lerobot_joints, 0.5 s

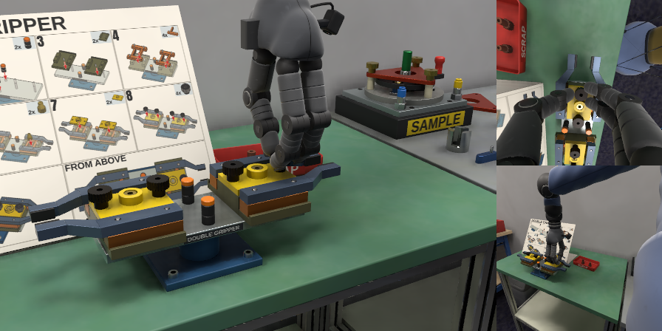R joints 127 19 -111 118 -67 26 23, 614 12 125, 0 -1 -100, -96 27 -1, 17, tips 0 -20 177, 15 17 177, -15 22 178. Torso joints 542. Camera 179 495 362, 66 -65 -38, -70 -71 0
{"j1.pos": 126.9, "j2.pos": 19.4, "j3.pos": -111.2, "j4.pos": 118.4, "j5.pos": -67.2, "j6.pos": 26.4, "j7.pos": 23.2, "grip.pos": 11, "thumb_x.pos": 0.0, "thumb_y.pos": -20.3, "thumb_z.pos": 176.6, "index_x.pos": 15.2, "index_y.pos": 17.4, "index_z.pos": 177.4, "middle_x.pos": -15.2, "middle_y.pos": 21.8, "middle_z.pos": 178.3, "t1.pos": 542.3}

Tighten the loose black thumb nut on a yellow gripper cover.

{"j1.pos": 131.5, "j2.pos": 20.1, "j3.pos": -109.1, "j4.pos": 118.1, "j5.pos": -68.6, "j6.pos": 32.1, "j7.pos": 19.7, "grip.pos": 39, "thumb_x.pos": 0.0, "thumb_y.pos": -42.0, "thumb_z.pos": 176.7, "index_x.pos": 15.2, "index_y.pos": 40.2, "index_z.pos": 177.8, "middle_x.pos": -15.2, "middle_y.pos": 40.1, "middle_z.pos": 178.3, "t1.pos": 541.9}
